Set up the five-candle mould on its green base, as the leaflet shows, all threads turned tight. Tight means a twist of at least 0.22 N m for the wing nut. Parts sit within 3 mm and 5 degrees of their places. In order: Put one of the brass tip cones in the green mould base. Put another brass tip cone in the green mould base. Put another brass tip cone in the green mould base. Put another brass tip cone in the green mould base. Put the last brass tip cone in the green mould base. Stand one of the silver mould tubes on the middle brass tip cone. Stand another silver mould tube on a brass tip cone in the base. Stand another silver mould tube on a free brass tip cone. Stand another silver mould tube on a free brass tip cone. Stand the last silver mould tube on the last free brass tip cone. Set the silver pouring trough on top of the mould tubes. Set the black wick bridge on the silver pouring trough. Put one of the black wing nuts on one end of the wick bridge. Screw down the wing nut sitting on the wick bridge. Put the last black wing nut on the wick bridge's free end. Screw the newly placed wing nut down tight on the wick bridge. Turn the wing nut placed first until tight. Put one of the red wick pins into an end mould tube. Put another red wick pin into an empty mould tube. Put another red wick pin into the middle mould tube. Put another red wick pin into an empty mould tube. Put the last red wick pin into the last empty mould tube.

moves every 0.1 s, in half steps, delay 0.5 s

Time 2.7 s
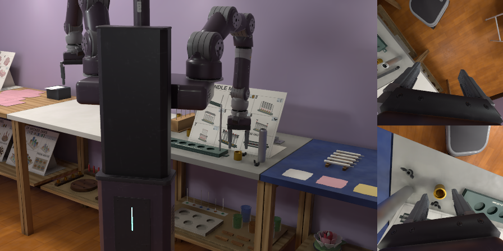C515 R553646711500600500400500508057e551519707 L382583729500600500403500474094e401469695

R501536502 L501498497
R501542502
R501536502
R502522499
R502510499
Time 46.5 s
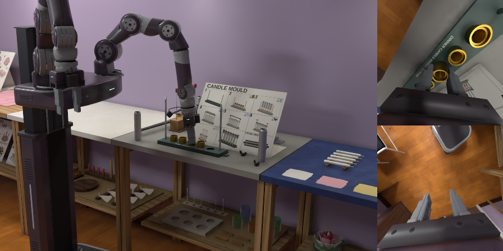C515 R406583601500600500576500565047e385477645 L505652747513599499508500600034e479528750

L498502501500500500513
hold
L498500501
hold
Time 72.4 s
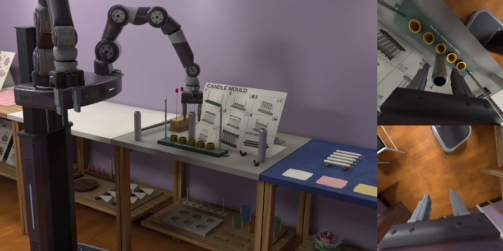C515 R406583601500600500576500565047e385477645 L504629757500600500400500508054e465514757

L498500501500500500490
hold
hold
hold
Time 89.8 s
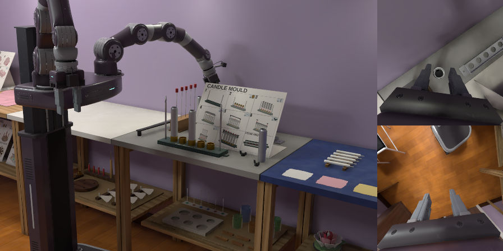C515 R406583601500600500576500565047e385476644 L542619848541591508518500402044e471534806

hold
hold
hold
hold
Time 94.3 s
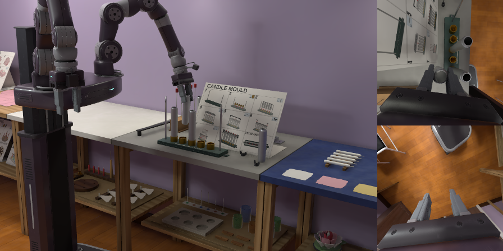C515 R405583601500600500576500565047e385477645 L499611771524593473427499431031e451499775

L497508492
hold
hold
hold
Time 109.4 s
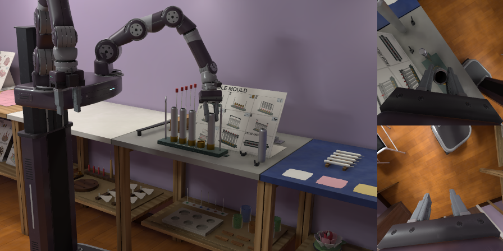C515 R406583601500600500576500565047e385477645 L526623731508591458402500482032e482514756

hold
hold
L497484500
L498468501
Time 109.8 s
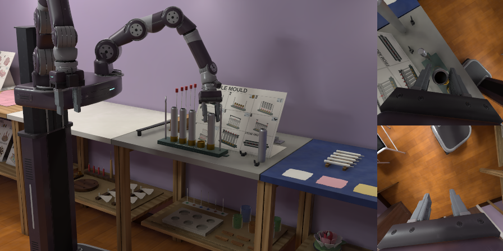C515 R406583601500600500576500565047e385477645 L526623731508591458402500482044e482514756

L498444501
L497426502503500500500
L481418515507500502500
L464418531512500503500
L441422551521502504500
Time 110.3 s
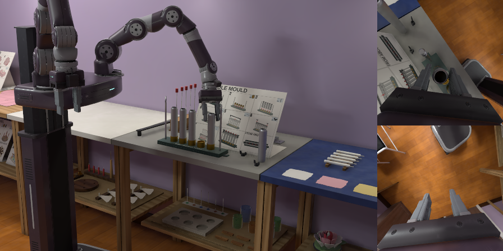C515 R406583601500600500576500565047e385477645 L526621731508591458402500481044e481514756

L427424565528502506500
L419428574532500508500
L415430577533500510500
L419436574532500508500
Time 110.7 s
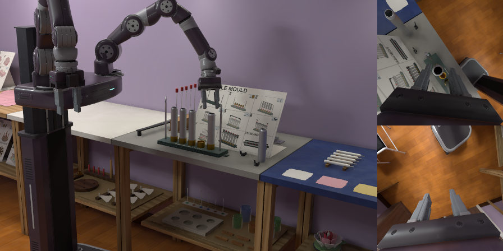C515 R406583601500600500576500565047e385477645 L523605734508592463402500481044e472500757

L425444569528502506500
L435462559521500507500
L446480548515500506500
L465500530511500504500
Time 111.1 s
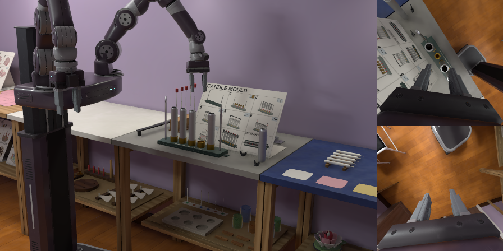C515 R405583601500600500576500565047e385477645 L507590749504598482402501482044e455485758

L484512515
L495510507
hold
hold
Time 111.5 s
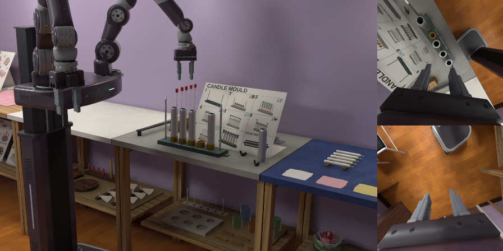C515 R405583601500600500576500565047e385477644 L494581761501600497402501482044e442478759

hold
B502500500
B508499500
B517497500
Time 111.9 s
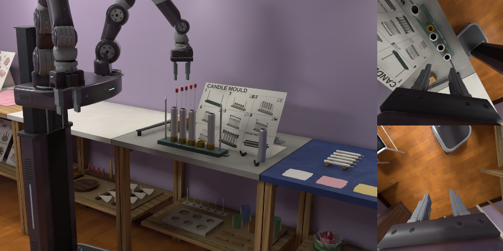C515 R406583601500600500576500565047e385477645 L492583763500600500402500482044e442478760

B527495500
B536494500
B545492500
B551491499
B557490499
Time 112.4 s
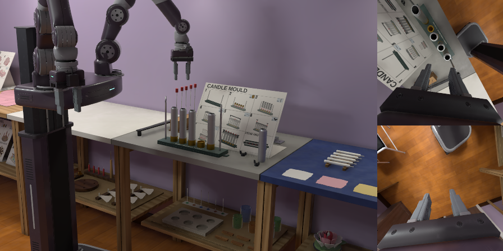C515 R407583600500600500576500565047e387477643 L494583762501600500402501482044e445478758

B562490500
B565489500
B568489500
B569488500
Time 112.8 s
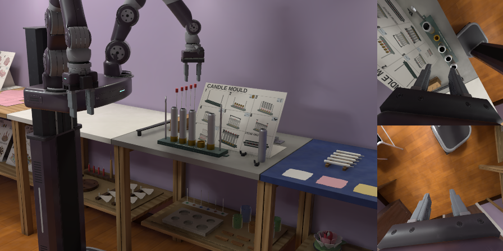C515 R423583589500600500576500565047e402477633 L509583751500600500402500482044e460478748

B569488500
B567488499
B564489499
B559490500
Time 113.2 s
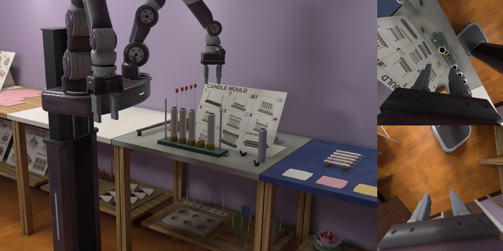C515 R445583574500600500576500565047e424477617 L531583736500600500402500482044e482478732

B555491500
B547492500
B540493500
B532495500
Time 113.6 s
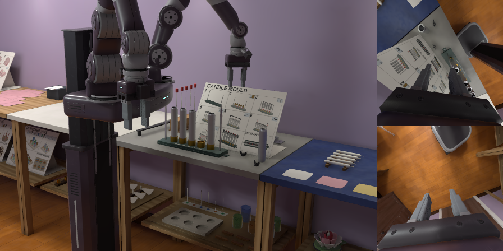C515 R468584557500600500576500565047e447477601 L555583719500600500402500482044e505478716

B523497500
B513498500
hold
hold
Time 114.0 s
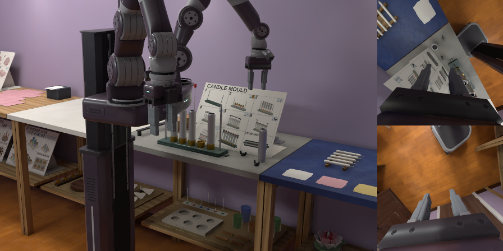C515 R486584545500600500576500565047e464477590 L572583707500600500402500482044e522477705

hold
hold
hold
hold
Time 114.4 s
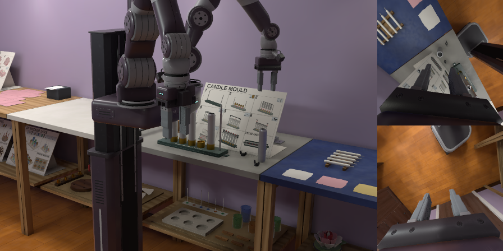C515 R491584542500600500576500565047e470476586 L578583704500600500402500482044e527477701

hold
hold
L497512502500500500510
L497530502
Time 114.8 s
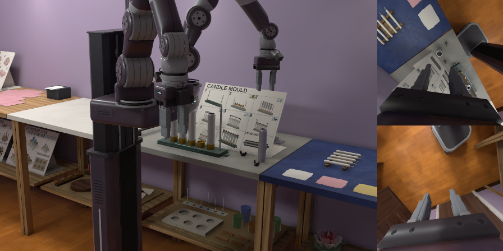C515 R490583542500600500576500565047e470477586 L577583704500600500402500482044e528478701

L498560501
L500584503
L498602504
L497608505
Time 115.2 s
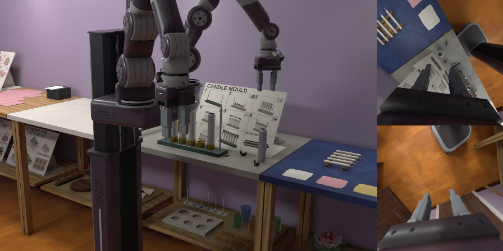C515 R491583542500600500576500565047e470477586 L577583704500600500402500482046e528478701

L497594505
L497576502
L497550502
L498530501
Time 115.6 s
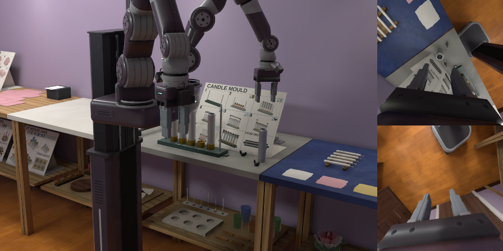C515 R491583542500600500576500565047e470477586 L577600704499600500402499482054e540485702

L498514501
L497504500
hold
hold
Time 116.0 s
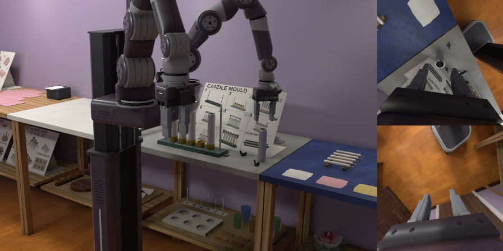C515 R491583542500600500576500565047e470477586 L577616705499600500402499482054e550493703

L498514501
L498532501
L498552501
L499562498
L497554500
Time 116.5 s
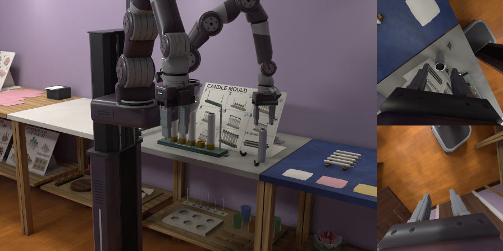C515 R491583542500600500576500565047e470477586 L577619705500600500402500482054e553497703

L498534501
L497514500
L497502500
hold
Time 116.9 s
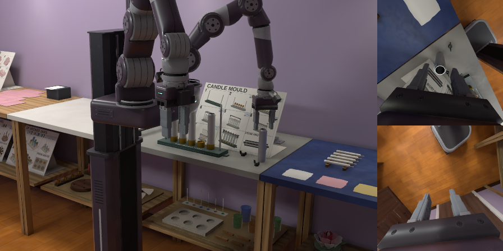C515 R491583542500600500576500565047e470477586 L577625705500600500402500482054e557501704

hold
L498500501500500500460
L498500501500500500460
L498498501500500500460
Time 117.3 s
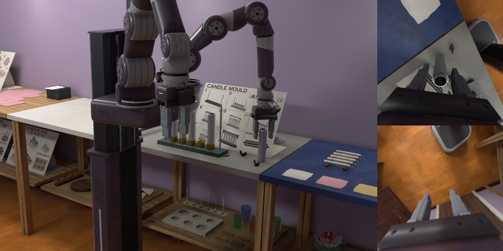C515 R491583542500600500576500565047e470477586 L577634705500600500402500482054e562508704

L498498501500500500490
L498498501500500500490
L498498501500500500490
hold
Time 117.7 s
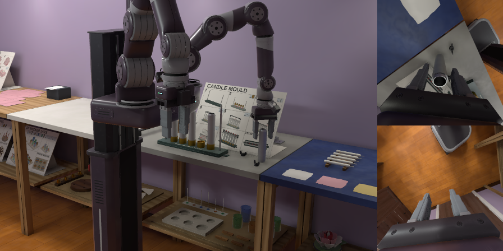C515 R491583542500600500576500565047e470477586 L577634705500600500402500482049e562509704

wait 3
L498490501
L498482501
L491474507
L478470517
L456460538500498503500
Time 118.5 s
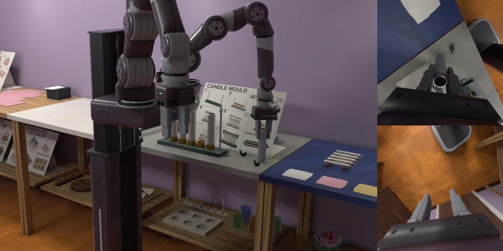C515 R491583542500600500576500565047e470477586 L577634705500600500402500482032e562509704

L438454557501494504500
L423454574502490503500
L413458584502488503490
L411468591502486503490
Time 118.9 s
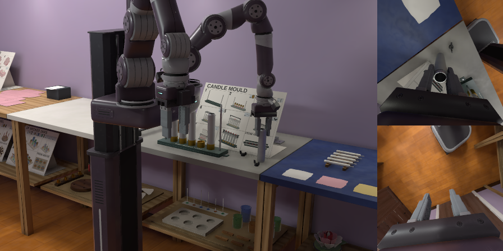C515 R491583542500600500576500565047e470477586 L576630706500600500402500482032e560506704

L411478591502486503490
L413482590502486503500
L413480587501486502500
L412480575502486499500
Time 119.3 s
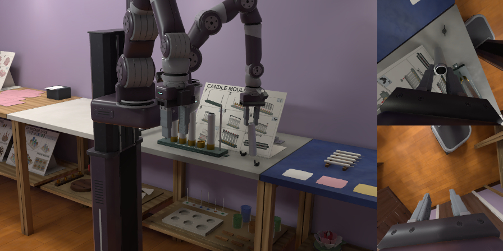C515 R491583542500600500576500565047e470477586 L563621718499600501403499477031e551497712

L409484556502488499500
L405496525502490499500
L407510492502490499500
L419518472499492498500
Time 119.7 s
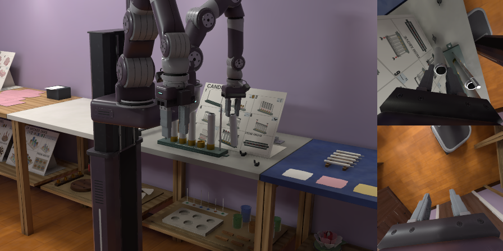C515 R491583542500600500576500565047e470477586 L543617739498600501406498467031e534491730

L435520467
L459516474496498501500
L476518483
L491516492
